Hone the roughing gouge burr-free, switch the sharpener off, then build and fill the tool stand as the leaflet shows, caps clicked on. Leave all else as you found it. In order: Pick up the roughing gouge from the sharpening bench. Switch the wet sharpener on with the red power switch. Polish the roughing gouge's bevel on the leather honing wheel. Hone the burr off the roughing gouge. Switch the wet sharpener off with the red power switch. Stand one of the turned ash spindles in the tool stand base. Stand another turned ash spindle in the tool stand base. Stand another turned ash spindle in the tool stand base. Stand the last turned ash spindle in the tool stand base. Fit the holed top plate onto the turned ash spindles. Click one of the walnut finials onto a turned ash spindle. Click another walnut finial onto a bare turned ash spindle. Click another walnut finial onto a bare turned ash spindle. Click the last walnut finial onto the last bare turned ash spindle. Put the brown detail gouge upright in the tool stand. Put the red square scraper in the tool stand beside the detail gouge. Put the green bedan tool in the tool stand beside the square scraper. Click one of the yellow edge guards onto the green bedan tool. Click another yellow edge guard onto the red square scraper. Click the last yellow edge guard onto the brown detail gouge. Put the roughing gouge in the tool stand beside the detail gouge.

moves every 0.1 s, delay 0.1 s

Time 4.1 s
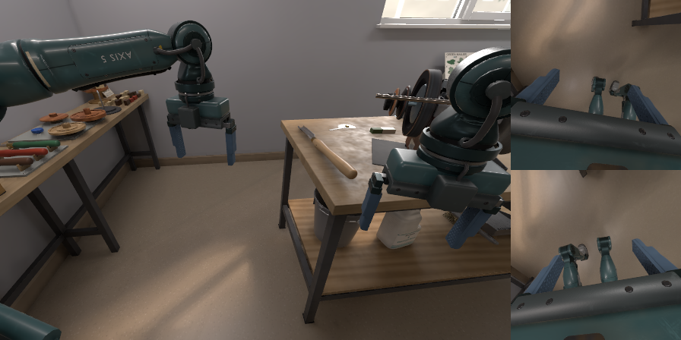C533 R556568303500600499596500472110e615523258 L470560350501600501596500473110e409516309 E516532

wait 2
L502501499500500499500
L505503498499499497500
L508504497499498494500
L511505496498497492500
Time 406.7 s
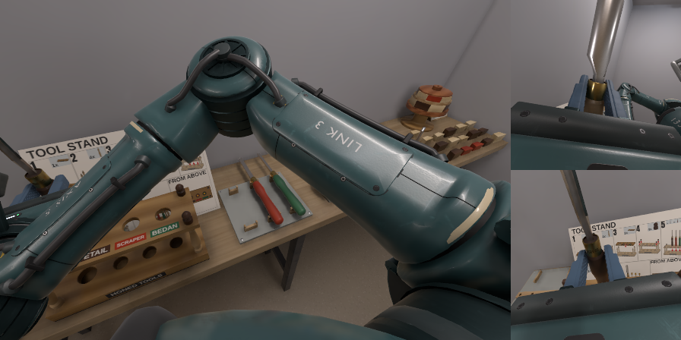C543 R414565308451518585587499550027e493525307 L390505262555469578582499442026e386592210 E475542

hold
R501518500e495508497
R500537501
R500544501e494538501
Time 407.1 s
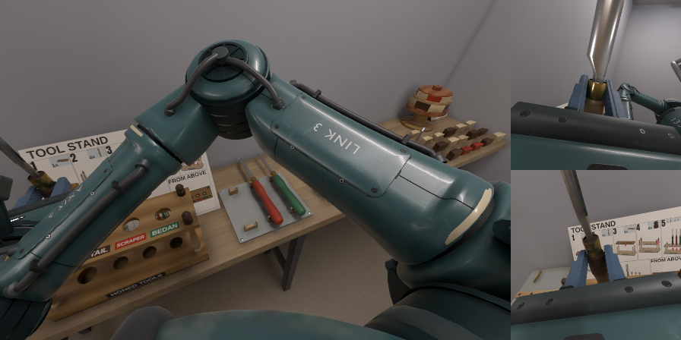C543 R414571308451518585587499550027e491529306 L390505262555469578582499442026e386592210 E475542

R500543500e499549505
R501539500e504549505
R501532500e505543502
R501526500e505534500
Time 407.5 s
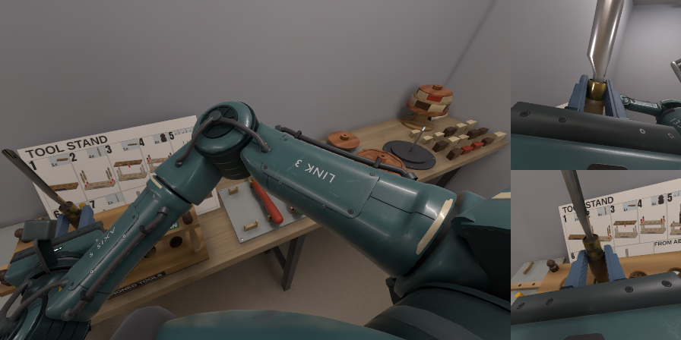C543 R414590308451518585587499550027e492550308 L390505262554469578582499442026e386593210 E475542

R500520500e504526499
R500510500e502514499
hold
hold
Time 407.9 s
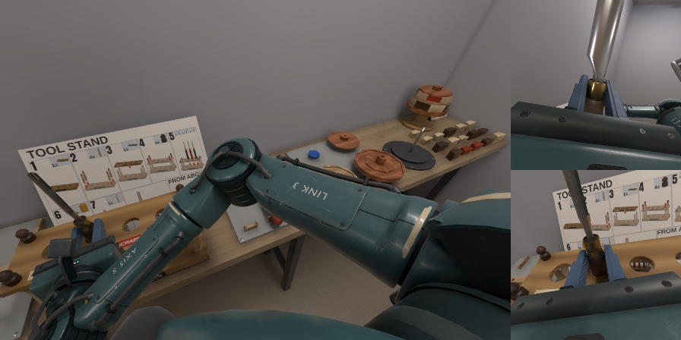C543 R414596308451518585587499550027e493557308 L390505262555469578582499442026e386592210 E475542

hold
R501502500
R501504500
R501505500e501507499
R501505499e502510499
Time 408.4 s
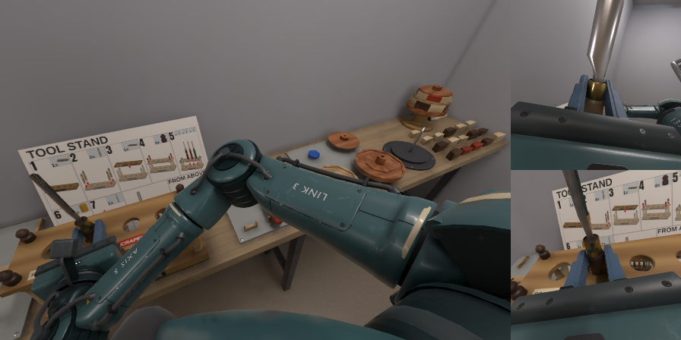C543 R414597308451518585587499550027e493558308 L390505262555469578582499442026e386592210 E475542

R501505500e502509499
R500500500500500500500e500499500
R501500500
hold
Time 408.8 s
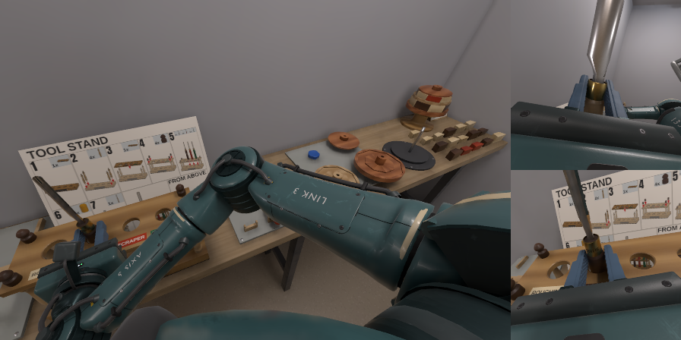C543 R414598309451518585587499550027e493559307 L390505262555469578582499443026e386593210 E475542

hold
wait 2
R501500499500500499510
R501500499500500499508
hold
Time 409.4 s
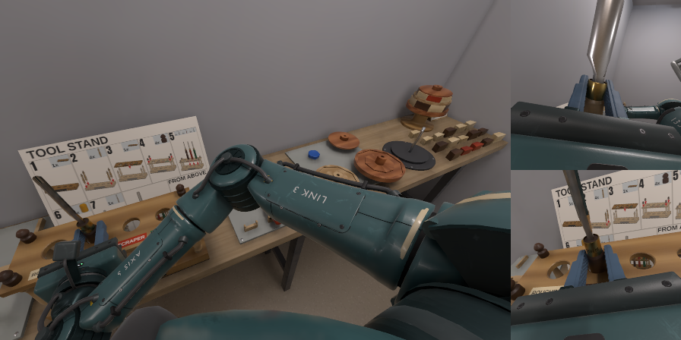C543 R414598308451518585586499550035e493559308 L390505262555469578582499442026e386592210 E475542

hold
R500499500
R505490491e502504501
R512479481500500500511e503504502
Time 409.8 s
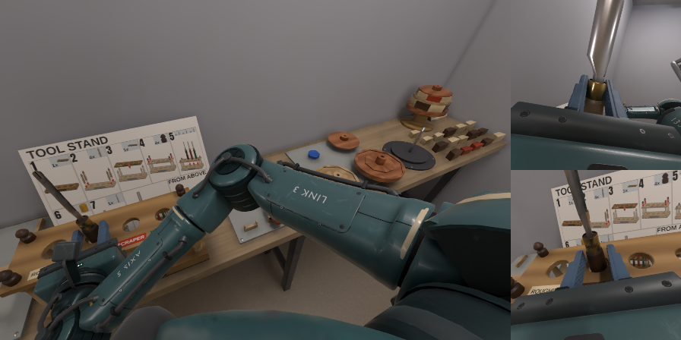C543 R415598308451518585587498550035e494560308 L390505262555469578582499442026e386593210 E475542

R520477484498500499500e507498508
R526480495495500498500
R533485510491501496500
R540490522487501494500e539492532
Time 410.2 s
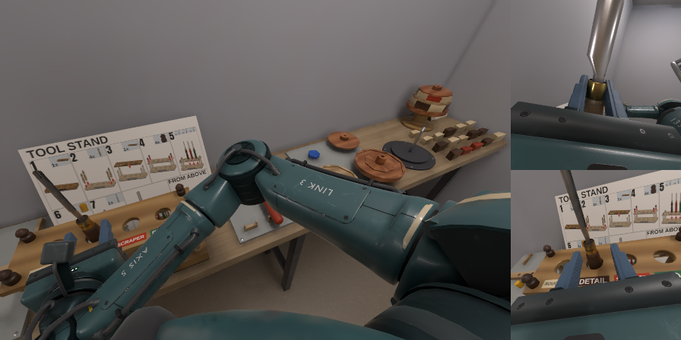C543 R424588303451524584586499551046e501558315 L390505262555469578582499442026e386592210 E475542

R544492527486500494500e548490534
R545492528486500494500e552491530
R545493528485501493500e555490526
R546492528485501493500e560490522
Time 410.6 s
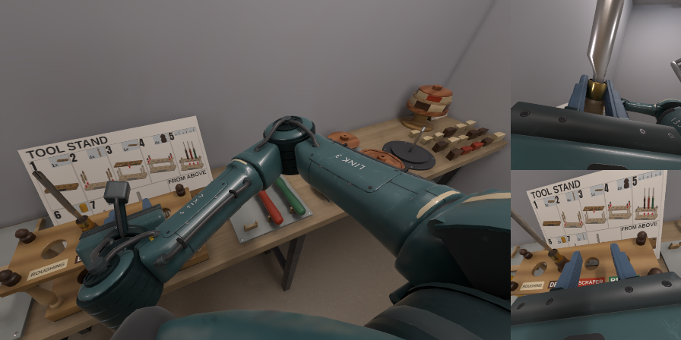C543 R443584315455546576586502550046e523554328 L390505262555469578582499442026e386592210 E475542

R545492527485500494500e561491515
R545492526486500494500e561491509
R545492526486500493500e561488504
R544492526485500493500
